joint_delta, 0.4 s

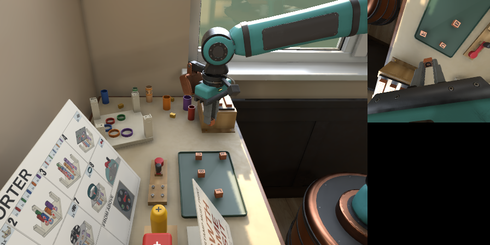R joints 7 9 97 1 74 41, 732 -84 130, 0 1 -100, 75 66 1, 19. Camera 871 588 572, -7 -82 -56, -100 6 3

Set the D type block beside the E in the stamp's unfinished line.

R618479516492504617481
